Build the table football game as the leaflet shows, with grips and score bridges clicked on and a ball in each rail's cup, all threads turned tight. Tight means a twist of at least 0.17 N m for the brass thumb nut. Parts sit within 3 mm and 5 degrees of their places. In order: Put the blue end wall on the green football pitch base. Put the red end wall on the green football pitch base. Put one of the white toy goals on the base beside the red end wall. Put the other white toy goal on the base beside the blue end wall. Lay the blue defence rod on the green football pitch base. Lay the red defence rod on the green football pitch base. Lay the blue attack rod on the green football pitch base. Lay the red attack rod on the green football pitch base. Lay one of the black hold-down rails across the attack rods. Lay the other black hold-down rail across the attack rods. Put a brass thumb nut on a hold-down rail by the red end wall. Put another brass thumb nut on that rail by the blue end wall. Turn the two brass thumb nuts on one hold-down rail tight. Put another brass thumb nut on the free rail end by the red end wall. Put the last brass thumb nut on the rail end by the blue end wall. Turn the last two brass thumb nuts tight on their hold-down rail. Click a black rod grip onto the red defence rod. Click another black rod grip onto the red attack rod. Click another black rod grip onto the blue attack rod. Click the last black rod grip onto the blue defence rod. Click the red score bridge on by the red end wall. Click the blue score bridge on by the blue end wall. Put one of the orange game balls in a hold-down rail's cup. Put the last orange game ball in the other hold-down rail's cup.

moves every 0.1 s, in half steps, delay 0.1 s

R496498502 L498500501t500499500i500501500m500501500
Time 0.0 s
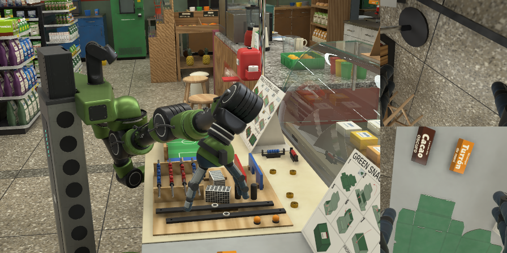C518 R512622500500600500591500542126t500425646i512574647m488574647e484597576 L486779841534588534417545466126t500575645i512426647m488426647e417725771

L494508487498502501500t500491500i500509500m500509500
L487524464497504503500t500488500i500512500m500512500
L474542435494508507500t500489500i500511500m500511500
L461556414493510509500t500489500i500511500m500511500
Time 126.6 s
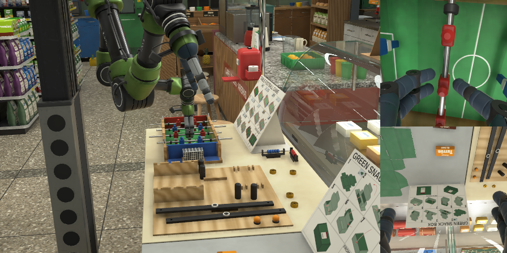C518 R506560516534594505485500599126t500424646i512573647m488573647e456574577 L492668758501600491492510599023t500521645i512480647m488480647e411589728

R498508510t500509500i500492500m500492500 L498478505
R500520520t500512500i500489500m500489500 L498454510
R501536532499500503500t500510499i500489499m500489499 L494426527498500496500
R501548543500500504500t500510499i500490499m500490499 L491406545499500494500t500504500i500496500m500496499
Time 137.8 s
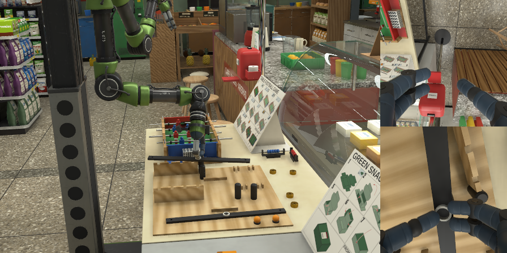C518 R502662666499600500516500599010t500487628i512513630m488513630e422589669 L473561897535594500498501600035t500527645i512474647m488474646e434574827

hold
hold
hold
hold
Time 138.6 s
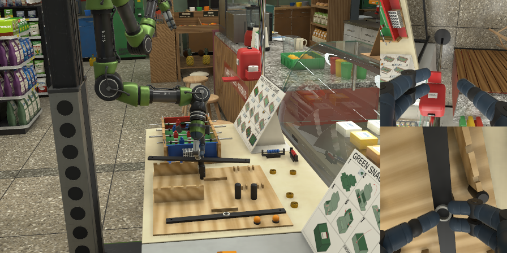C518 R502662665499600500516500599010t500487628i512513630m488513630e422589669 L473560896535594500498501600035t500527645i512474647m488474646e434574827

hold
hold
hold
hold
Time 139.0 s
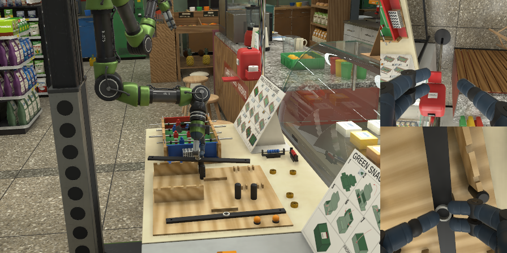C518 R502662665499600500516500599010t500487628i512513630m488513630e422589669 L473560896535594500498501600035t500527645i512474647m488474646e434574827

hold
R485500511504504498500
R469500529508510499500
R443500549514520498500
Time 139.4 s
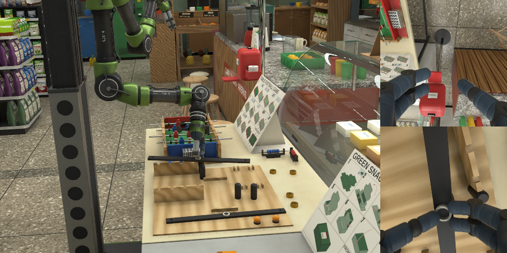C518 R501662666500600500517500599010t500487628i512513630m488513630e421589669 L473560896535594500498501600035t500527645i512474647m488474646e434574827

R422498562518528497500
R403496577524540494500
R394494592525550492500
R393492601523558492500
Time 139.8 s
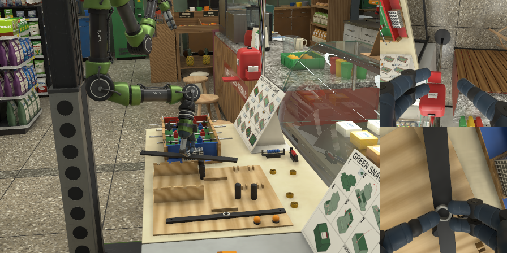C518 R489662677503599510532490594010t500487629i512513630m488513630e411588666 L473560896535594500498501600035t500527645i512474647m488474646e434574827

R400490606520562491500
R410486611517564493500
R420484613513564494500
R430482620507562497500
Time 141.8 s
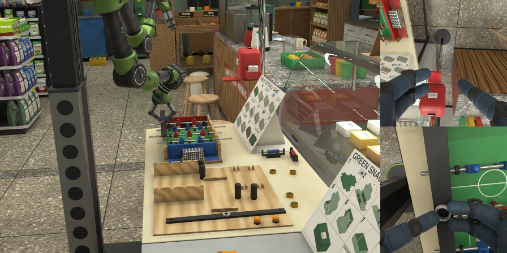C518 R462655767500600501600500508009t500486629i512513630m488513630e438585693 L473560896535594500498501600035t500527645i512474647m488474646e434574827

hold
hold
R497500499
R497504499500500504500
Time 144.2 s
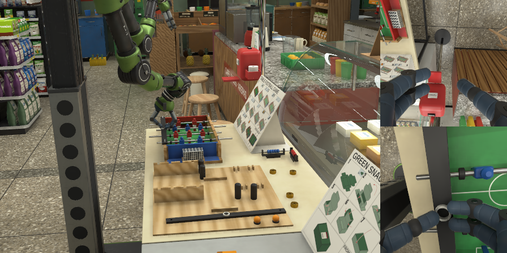C518 R463664767491600500599509508009t500486629i512513630m488513630e442583698 L473560896535594500498501600035t500527645i512474647m488474646e434574827

Rt500509495i500493496m500493496
Rt500504498i500497498m500497498
Rt500499500i500501500m500501500
Rt500498500i500502500m500502500
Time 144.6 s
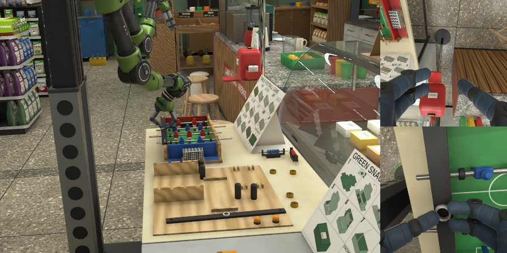C518 R463664767491600500599509508010t500486629i512513630m488513630e442583698 L473560896535594500498501600035t500527645i512474647m488474646e434574827

Rt500496500i500503500m500503500
Rt500495500i500505500m500505500
Rt500493500i500507500m500507500
hold
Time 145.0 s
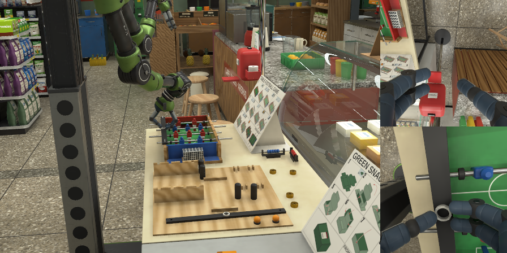C518 R463664767491600500599509508016t500483629i512516630m488516630e442583698 L473560896535594500498501600035t500527645i512474647m488474646e434574827

Rt500496501
Rm500502501
Ri500501500
hold
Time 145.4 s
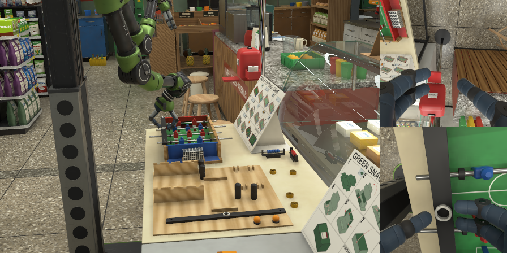C518 R463664767491600500599509508027t500477629i512521630m488521630e442583698 L473560896535594500498501600035t500527645i512474647m488474646e434574827

hold
R502482490500498496500
R508468479501498491500
R522466449503500481500
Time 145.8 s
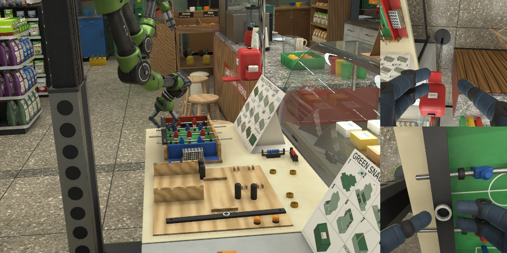C518 R463664767492600500599508508028t500477630i512522630m488522631e442583698 L473560896535594500498501600035t500527645i512474647m488474646e434574827

R536478417506500473500t500498500i500502501m500502500
R547490386506498469500
R554496368506496469500t500499500i500502500
R556502358506494473500
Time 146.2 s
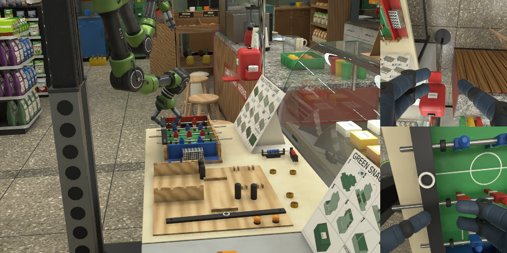C518 R469659755506600503599494509030t500476630i512523631m488523631e435587684 L473560896535594500498501600035t500527645i512474647m488474646e434574827

R557506355505490476500
R555508354503486481500
R555508354502482484500
R554510353502480488500
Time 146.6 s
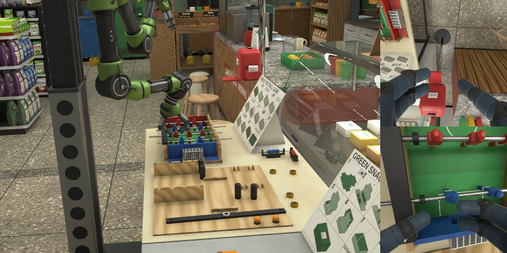C518 R480660730520598508597479514031t500475630i512524631m488523631e424589669 L473560896535594500498501600035t500527645i512474647m488474646e434574827

R554510353502478490500
R551512351501476493500
R551510351499472494500
R549512350497468497500
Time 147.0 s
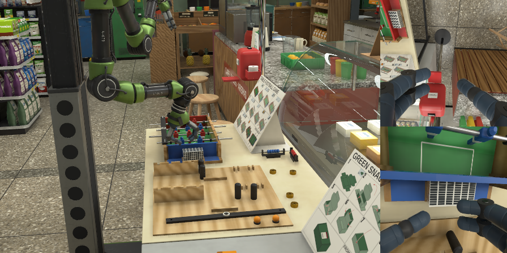C518 R491661704524596514593473526031t500475630i512524631m488523631e416589665 L473560896535594500498501600035t500527645i512474647m488474646e434574827

R549512350496466500500
R549512350496464500500
R548512349494462502500
R546510349493460503500
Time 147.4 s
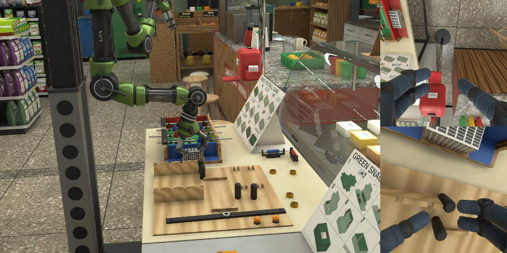C518 R500663678521596518585473544031t500475630i512524631m488523631e419589669 L473560896535594500498501600035t500527645i512474647m488474646e434574827

R545510348491458504500
R543510348489454505500
R543510348490450507500
R541510347487446506500
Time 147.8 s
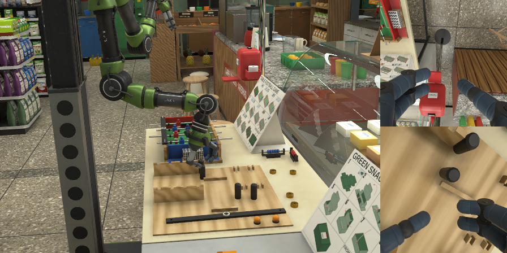C518 R508665652514597520572476565031t500475630i512524631m488523631e430589668 L473560896535594500498501600035t500527645i512474647m488474646e434574827

R541510347485444506500
R538510346483440505500
R537510349482438503500
R532512353481436502500
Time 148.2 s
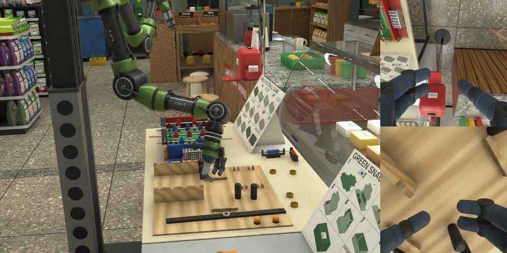C518 R516667625504599516546484587031t500475630i512524631m488523631e444587661 L473560896535594500498501600035t500527645i512474647m488474646e434574827

R527514362480436500500
R522514379480440500500
R515516400484448498500
R511518425488460497500
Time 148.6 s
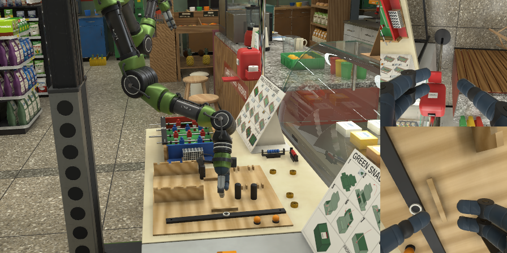C518 R521670600499600507510493599031t500475630i512524631m488523631e453583653 L473560896535594500498501600035t500527645i512474647m488474646e434574827

R508520449490470498500
R505514472495482498500
R501506487
hold
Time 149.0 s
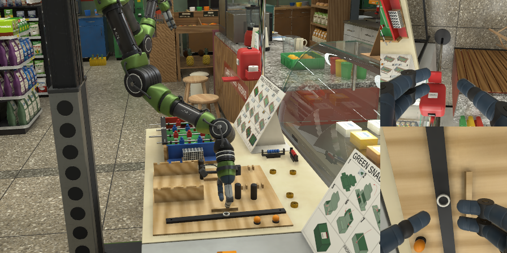C518 R523673590499600501489499599031t500475630i512524631m488523631e456582649 L473560896535594500498501600035t500527645i512474647m488474646e434574827

hold
R498498501499500498500
hold
hold
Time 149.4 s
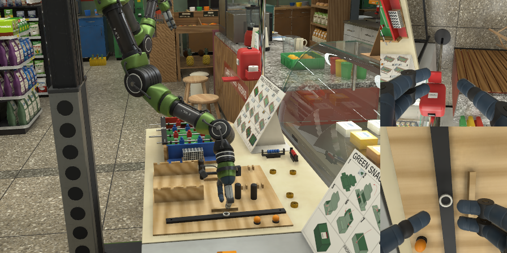C518 R523673589500600500488500599031t500475630i512524631m488523631e455582649 L473560896535594500498501600035t500527645i512474647m488474646e434574827

R499512498
R498526501
R498538501
R496540502t500505500i500496500m500495500
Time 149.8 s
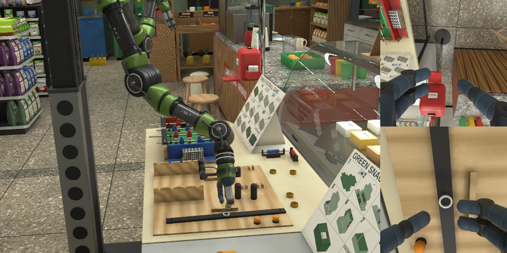C518 R523675589500600500488500599031t500475630i512524631m488523631e456581649 L473560896535594500498501600035t500527645i512474647m488474646e434574827

R497536499i500495500
R497526499t500505500i500495500m500495500
R497514499t500505500i500495500m500494500
Rt500505500i500495500m500495500
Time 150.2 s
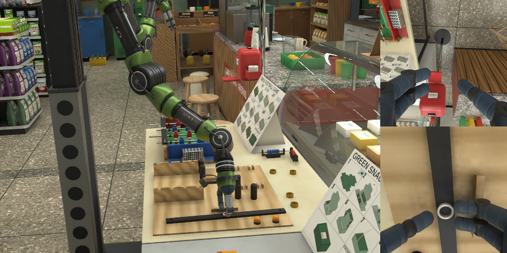C518 R523682589500600500488500599022t500480630i512520630m488519631e460579646 L473560896535594500498501600035t500527645i512474647m488474646e434574827

R498500501t500505500i500495500m500494500
R498500501t500505500i500495500m500494500
Rt500501500i500499500m500499500
Rt500504497i500497498m500497497
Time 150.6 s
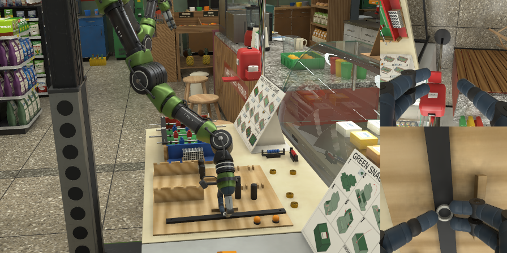C518 R523682589500600500488500599012t500485630i512515631m488514632e461579646 L473560896535594500498501600035t500527645i512474647m488474646e434574827

Rt500508494i500494496m500494495
Rt500511493i500492496m500492495
Rt500508495
Rt500509495i500492496m500491496
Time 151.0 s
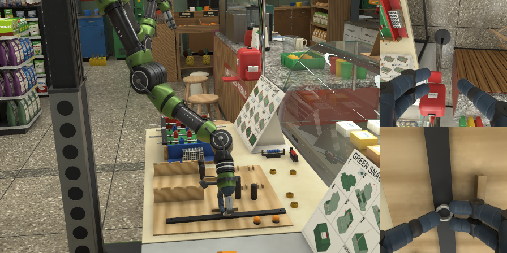C518 R523682589500600500488500599010t500487628i512515630m488513631e461579646 L473560896535594500498501600035t500527645i512474647m488474646e434574827

R498502501
hold
hold
hold
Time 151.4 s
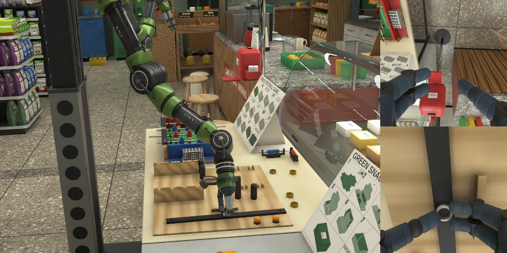C518 R523683589500600500488500599010t500487628i512515631m488513631e461579646 L473560896535594500498501600035t500527645i512474647m488474646e434574827

R497502499500500500500
hold
hold
hold
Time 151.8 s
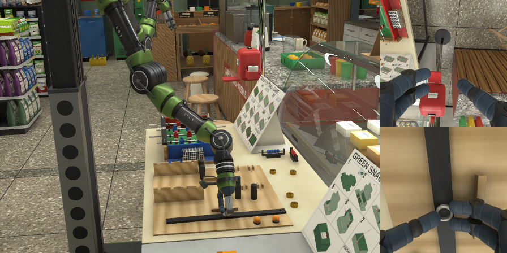C518 R523683589500600500488500599010t500487628i512515631m488513631e461579646 L473560896535594500498501600035t500527645i512474647m488474646e434574827

hold
hold
hold
hold
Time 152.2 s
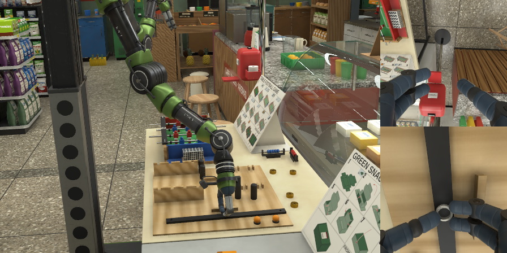C518 R523683589500600500488500599010t500487628i512515631m488513631e461579646 L473560896535594500498501600035t500527645i512474647m488474646e434574827

hold
hold
R498500501
R496484502500498500500
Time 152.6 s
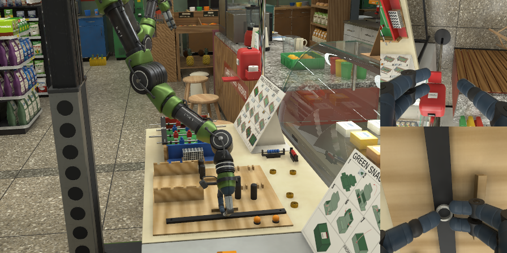C518 R523683589500600500488500599010t500487628i512515631m488513631e461579646 L473560896535594500498501600035t500527645i512474647m488474646e434574827

R497462508500496500500
R498436531500490500500
R499422564500484500500
R499418598500476500500
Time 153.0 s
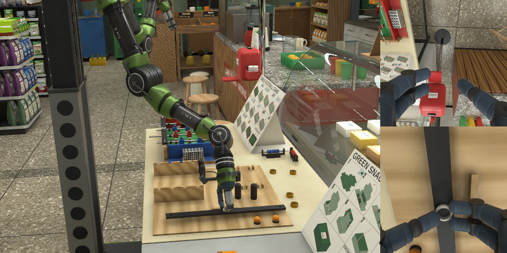C518 R523677591500600500486500599010t500487628i512515631m488513631e455582650 L473560896535594500498501600035t500527645i512474647m488474646e434574827

R500420622500472500500
R500428635502470499500
R498436642502468499500
R498446647502468499500
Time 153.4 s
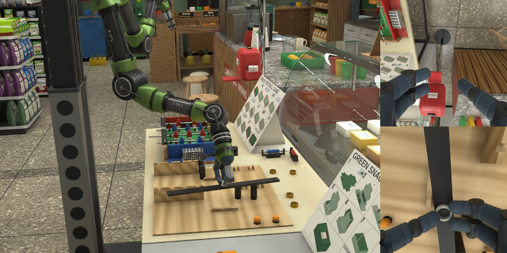C518 R523663611500600499470501596010t500487628i512515631m488513631e441587662 L473560896535594500498501600035t500527645i512474647m488474646e434574827

R499454649502466499500
R500460650502466499500
R499464653503466501500
R499468653503466501500
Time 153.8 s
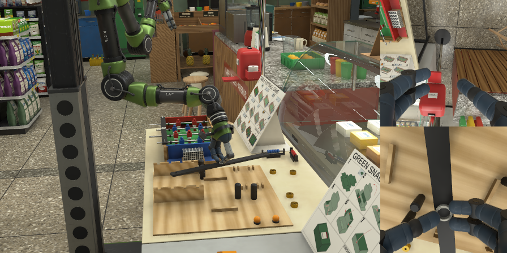C518 R523654638501600499452501587010t500487628i512515631m488513631e429589668 L473560896535594500498501600035t500527645i512474647m488474646e434574827

R497474654503466501500
R499478655502466499500
R498480656502466499500
R498484656503464501500
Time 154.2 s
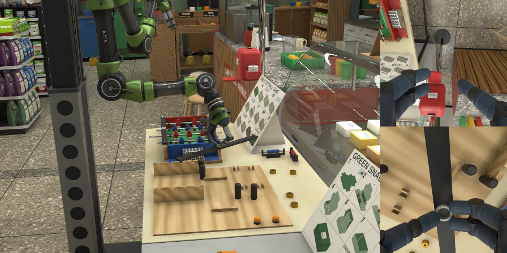C518 R522649665501600499434501575010t500487628i512515631m488513631e425589669 L473560896535594500498501600035t500527645i512474647m488474646e434574827

R498486658503464501500
R498490658501464502500
R498492658502464499500
R498496658502462499500
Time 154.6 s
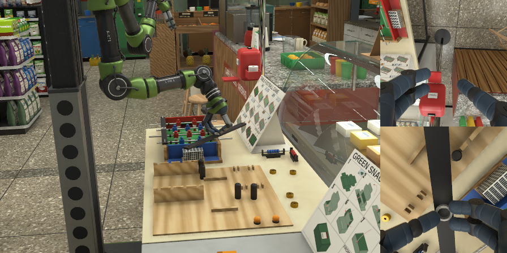C518 R522647693500600499420501559010t500487628i512515631m488513631e428589670 L473560896535594500498501600035t500527645i512474647m488474646e434574827

R496498658503462501500
R496502658503460501500
R496504658503460501500
R498508658503460501500
